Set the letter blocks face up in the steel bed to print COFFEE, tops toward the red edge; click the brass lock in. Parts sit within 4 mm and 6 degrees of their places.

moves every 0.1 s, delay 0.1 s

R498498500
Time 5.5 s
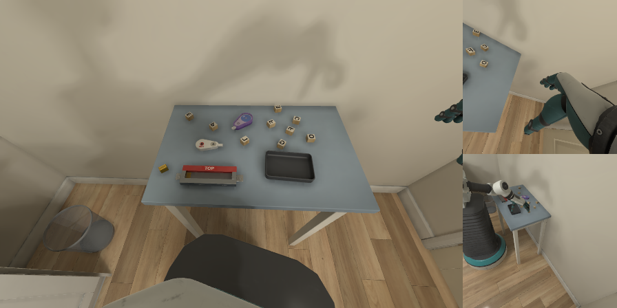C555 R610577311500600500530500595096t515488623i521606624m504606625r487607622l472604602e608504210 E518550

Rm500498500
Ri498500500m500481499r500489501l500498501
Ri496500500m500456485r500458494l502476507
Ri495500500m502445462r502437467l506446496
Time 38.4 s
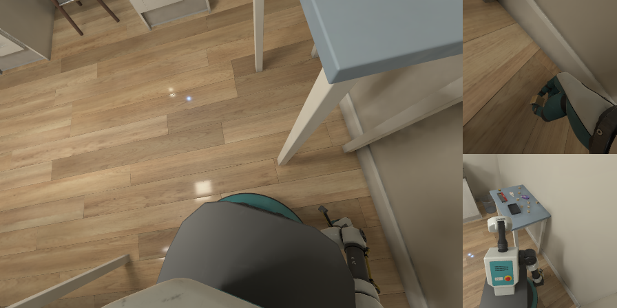C575 R584742217492599492595510529007t515532624i515563625m507545563r490542556l478541551e554620175 E518550

R501498500502499500500
R502496499505497501500
R504494498508495502500
R504492498511493503500
R504489499514491504500
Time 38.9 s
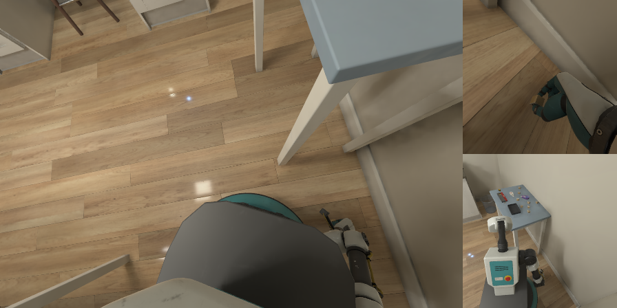C575 R584741217491600498594509533007t515532624i515563625m507545563r490542556l478542551e555619172 E518550

R503486498515490506500
R502484497515489506500
R501483496515488506500
R500482495515487507500
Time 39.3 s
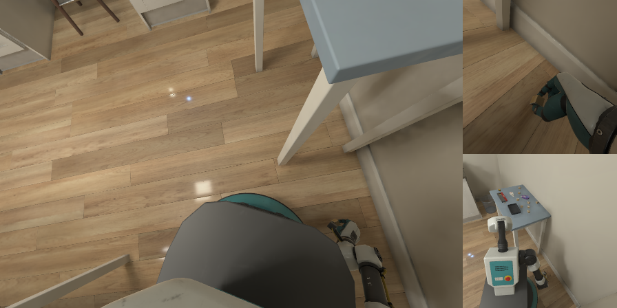C575 R585736217483597515588508547007t515532624i515563625m507545563r490542556l478542551e560615165 E518550

R500481496514487508500
R500481496513486509500
R499480496512486510500
R499480498511485511500
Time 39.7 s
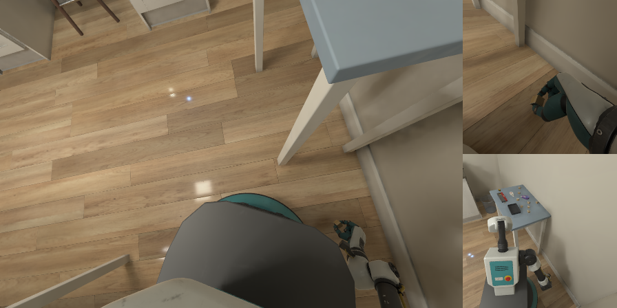C575 R585729216468590529577507564007t515532624i515563625m507545563r490542556l478542551e565611161 E518550

R498481501509485512500
R496483504506485513500
R492485506503485514500
R490486509499485514500
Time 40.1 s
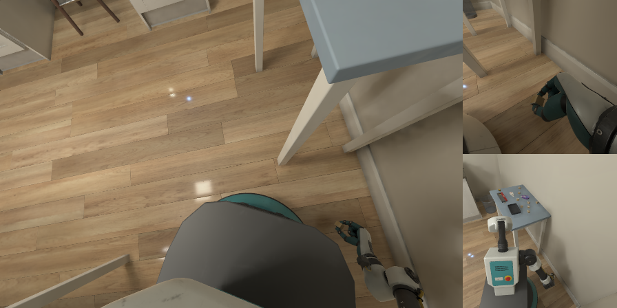C575 R583722216447579531560509579007t515532624i515563625m507545563r490542556l478542551e572609162 E518550

R489487510495485513500
R489489509492486511500
R490489508489487509500
R493489507487488506500
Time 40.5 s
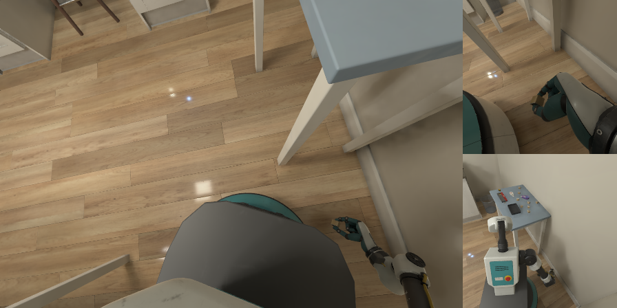C575 R578717219429569514540523589007t515532624i515563625m507545563r490542556l478542551e574609166 E518550

R496488507486490503500
R499488508485492499500
R501486508485494496500
R503484509486496493500
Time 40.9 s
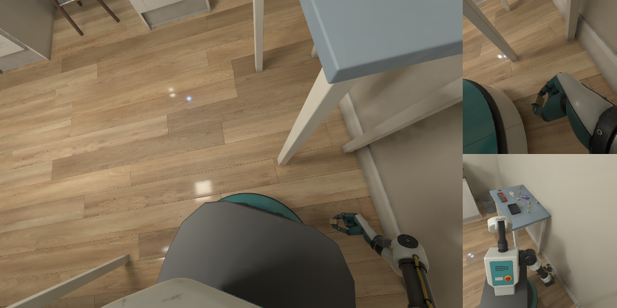C575 R576713221425566490525542587007t515532624i515563625m507545563r490542556l478542551e574609165 E518550

R506482510487498491500
R508479512488500488500
R509477513490502486500
R510473515492505484500
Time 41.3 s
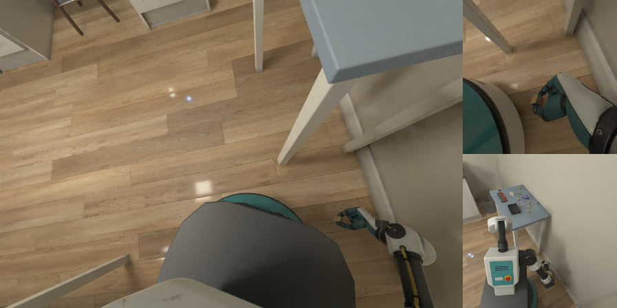C575 R579706224434571475528554579007t515532624i515563625m507545563r490542556l478542551e572608162 E518550

R511469516494507482500
R512466516497508482500
R511464514499509482500
R511462513501510482500
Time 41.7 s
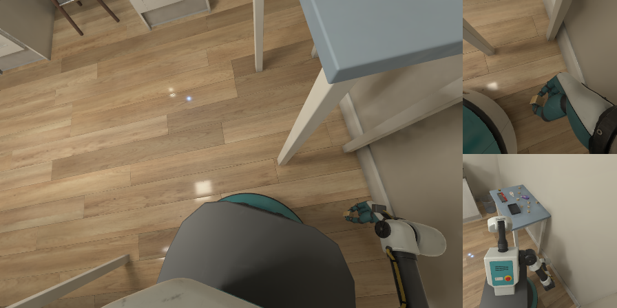C575 R584695231450583473547552571007t515532624i515563625m507545563r490542556l478542551e570607157 E518550

R510461512503510482500
R509460510504510483500
R508460508506510484500
R508459505506511484500
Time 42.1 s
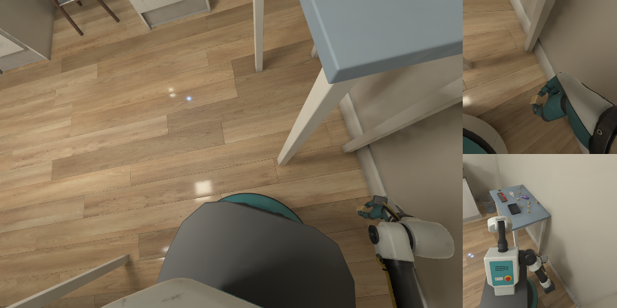C575 R589680236469593482568535565007t515532624i515563625m507545563r490542556l478542551e567605152 E518550

R508458503507511484500
R508460501506510485500
R507465498506508487500
R505473497504506490500
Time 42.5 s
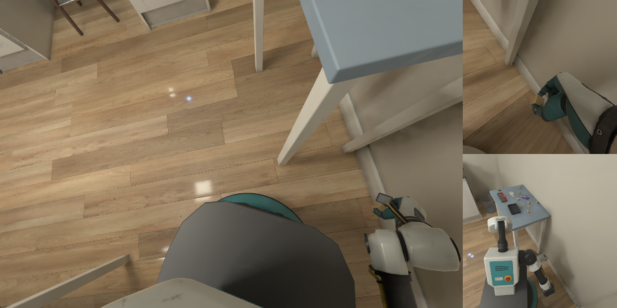C575 R593664238489599495582512556007t515532624i515563625m507545563r490542556l478542551e564602148 E518550

R503480497503504492500
R501488498502503495500
R500494498
hold
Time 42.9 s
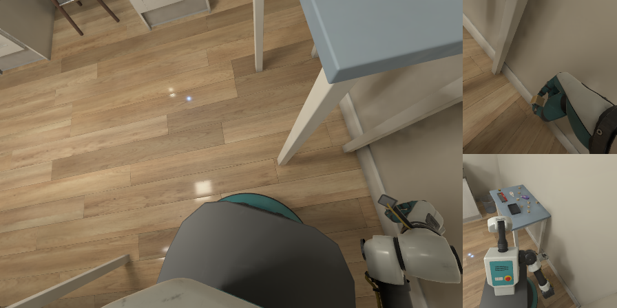C575 R595655238500600501587500550007t515532624i515563625m507545563r490542556l478542551e561601145 E518550

hold
hold
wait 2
R499499500
hold
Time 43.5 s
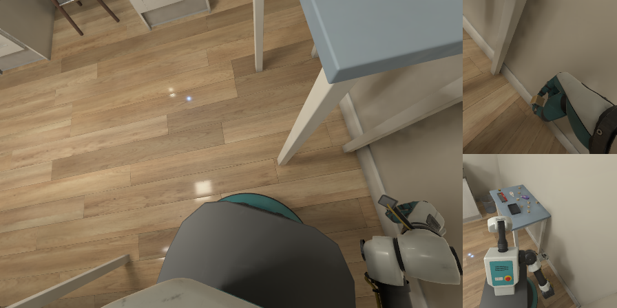C575 R595655237500600501587500550007t515532624i515563625m507545563r490542556l478542551e561601145 E518550

R499499500
hold
hold
Rt503519494r500501500
R500496500
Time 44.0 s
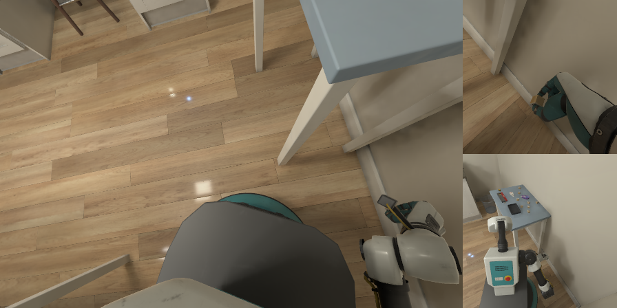C575 R595655238500600501587499550007t515532624i515563625m507545563r490542556l478542551e561601145 E518550

R500493501e499497501
R500489501e496494502
R499484501e493491502
R499483500e494489501
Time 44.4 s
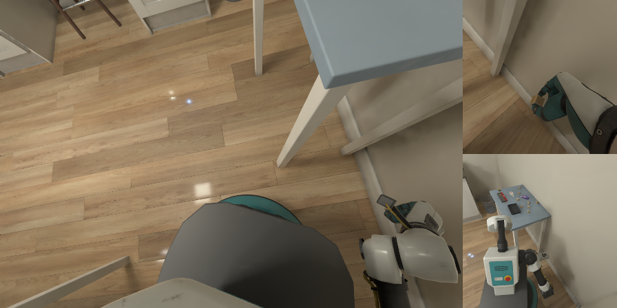C574 R596656240500600501587499549007t515532624i515563625m507545563r490543556l478542551e560604147 E518550

R500480500e493486501
R500476500501500499500e492482502
R499473500e493480501
R499471499e496480501
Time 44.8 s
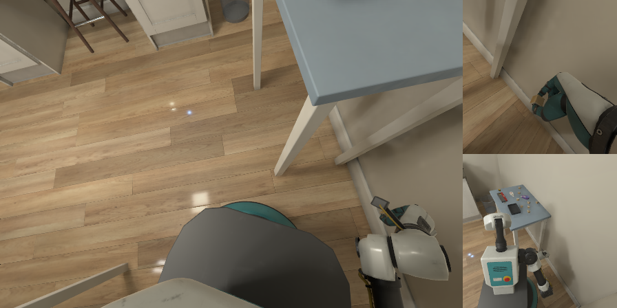C571 R598660246501600502587498549007t515532624i515563625m507545563r490543556l478542551e558611154 E518550

R499473500e497481502
R500475500e496481502
R499477499e495481502
R499478500e495481502
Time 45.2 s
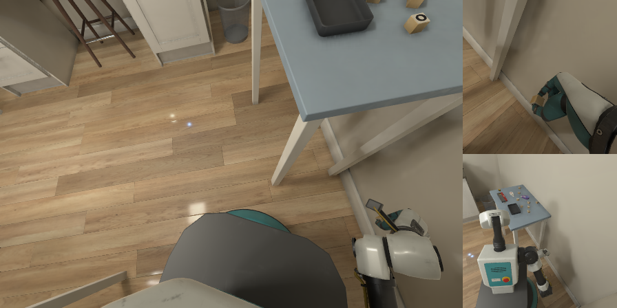C568 R600663252501600502588498548007t515532624i515563625m507545563r490543556l478542551e557616160 E518550

R499478500e496481502
R500479500e496481502
R499477500e497480502
R499478499e496480501
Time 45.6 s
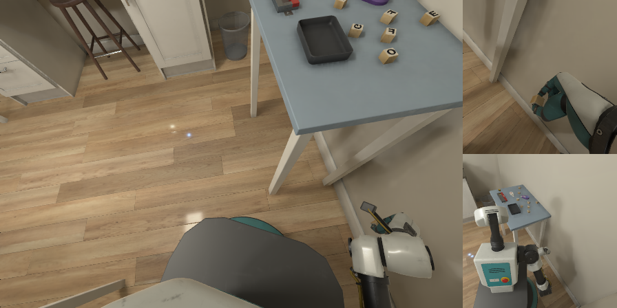C565 R602667258501600502588498547007t515532624i515563625m507545563r490543556l478542551e556621167 E518550

R499478499e497480501
R499477500e498480501
R499479500e497480501
R499478500e498479501
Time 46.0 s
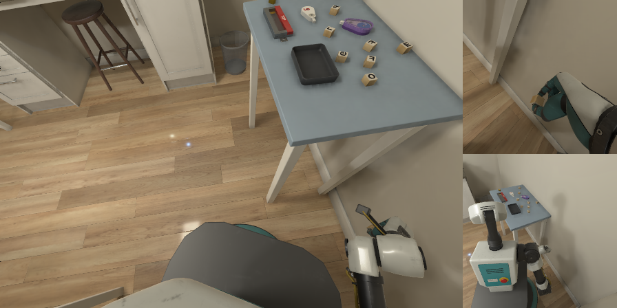C563 R603670263501600502588498547007t515532624i515563625m507545563r490543556l478542551e556625174 E518550

R499477499e498479501
R499477499e499479501
R499478500e499480501
R499478500e499480501
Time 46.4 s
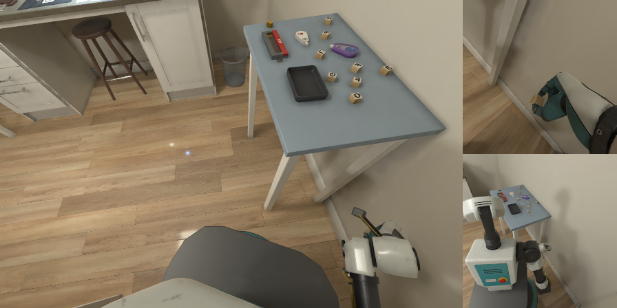C560 R605673268501600502588498547007t515532624i515563625m507545563r490543556l478542551e556628180 E518550

R499480500e499480501
R499480500e499480501
R499478500t501519493e500480501
R500477500e500479501
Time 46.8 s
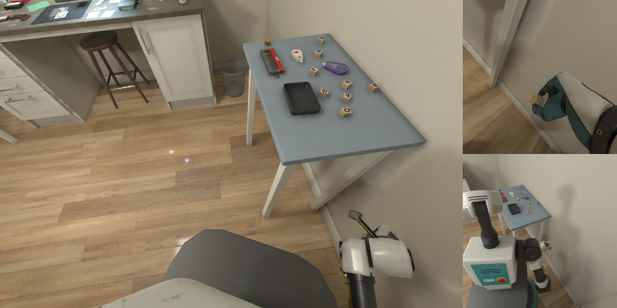C558 R607675273501600502588498547007t515532624i515563625m507545563r490543556l478542551e556630185 E518550

R499478500e500478501
R499477500e500478501
R499477499499500500500e500479500
R499478499e500479501
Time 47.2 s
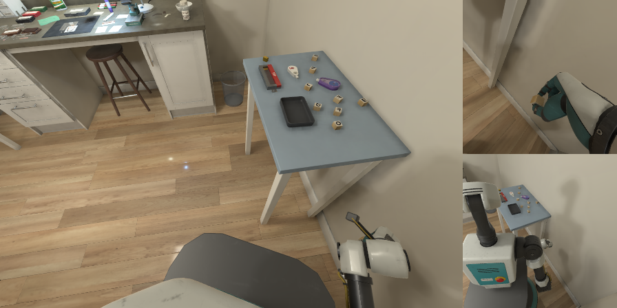C556 R608676277501600502589498546007t515532624i515563625m507545563r490543556l478542551e556632190 E518550

R499478500e500479501
R499477500e500478500
R499478500e500478500
R499477500e501478500
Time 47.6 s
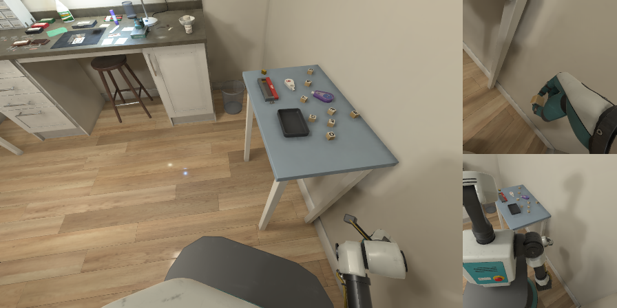C554 R609677280501600501589499546007t515532624i515563625m507545563r490543556l478542551e556634194 E518550

R499478500e500478500
R499478500e501478500
R499477500e501478500
R499478500e501478500
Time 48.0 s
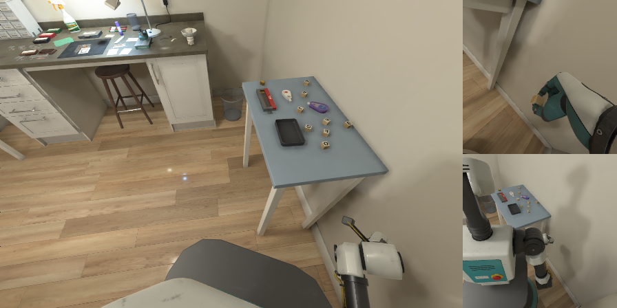C552 R610678283501600501589499546007t515532624i515563625m507545563r490543556l478542551e557635197 E518550

R499478500e501478500
R499478500e501478500
R500478500e501478500
R499479500e501478500
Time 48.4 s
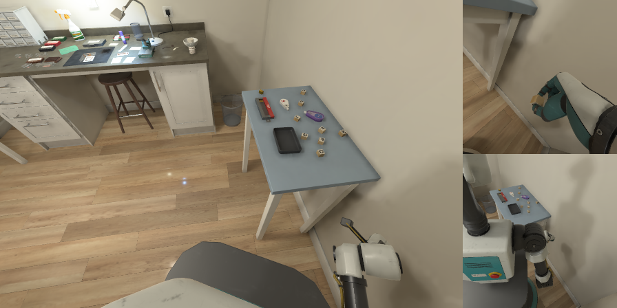C551 R611679285501600501589499546007t515532624i515563625m507545563r490543556l478542551e557635199 E518550

R499480501e501478501
R499481501e500478501
R499485501499500500500e500479501
R499489500e501485500
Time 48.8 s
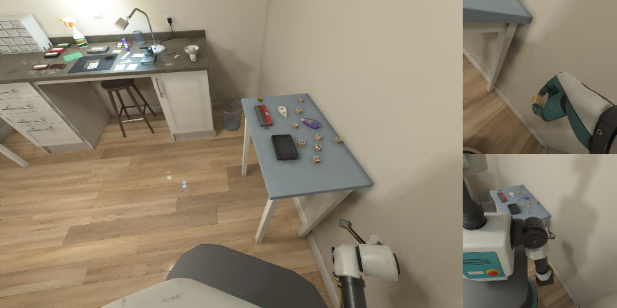C551 R611681287501600501589499546007t515532624i515563625m507545563r490543556l478542551e557636201 E518550

R499492500e502491500
hold
hold
hold
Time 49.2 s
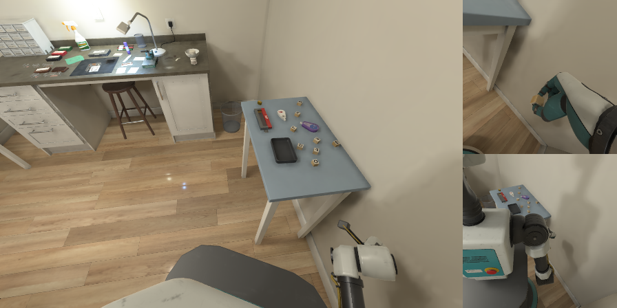C550 R611682287501600500589499546007t515532624i515563625m507545563r490543556l478542551e557635202 E518550

R500490503500502500500
R500481506500505500500
R501470510500507500500
R501463512500509500500
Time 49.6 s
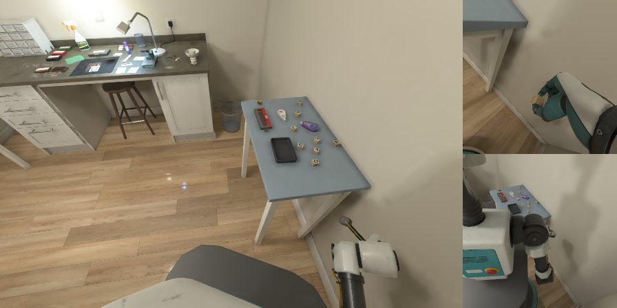C550 R611678288500600500591499542007t515532624i515563625m507545563r490543556l478542551e557635203 E518550

R502457513500510500500
R502456514500511500500
R502458513500510500500
R501465511499509501500
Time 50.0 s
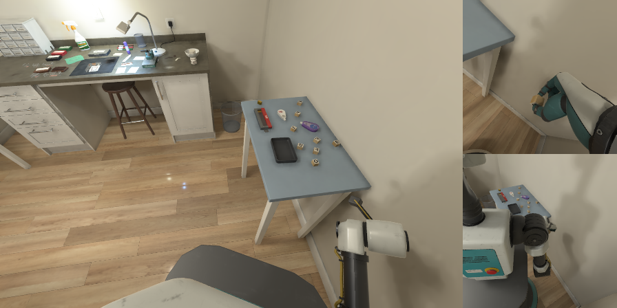C550 R613661293500600501596499529007t515532624i515563625m507545563r490543556l478542551e558637213 E518550

R500474508499506500500
R500481505500504500500
R500490502500502500500
R500495501500501500500
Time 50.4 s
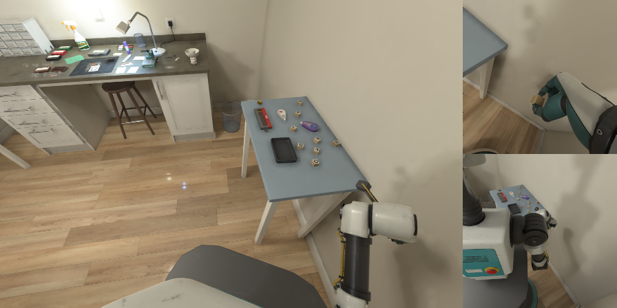C551 R613652296500600501598500521007t515532624i515563625m507545563r490543556l478542551e558637223 E518550

hold
hold
hold
B503504498
B509510495
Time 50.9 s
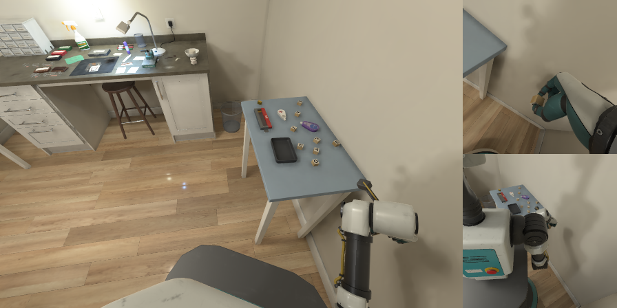C551 R613652296500600500598500521007t515532624i515563625m507545563r490543556l478542551e559637224 E518550

B515517492
B521524489
B528531486
B533536483
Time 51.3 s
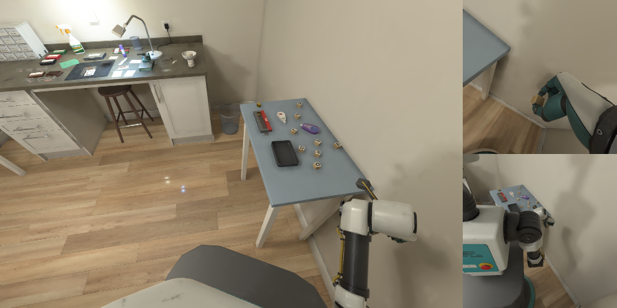C550 R612652297500600501598500521007t515532624i515563625m507545563r490543556l478542551e558637225 E518550

R499499502 B537541480
B541546478
B544549477
B547551476
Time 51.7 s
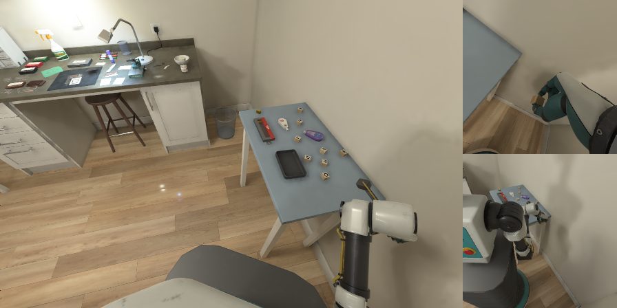C550 R613652296500600500598500521007t515532624i515563625m507545563r490543556l478542551e560637223 E518550

B548552475
B549553474
B548553474
B548552475
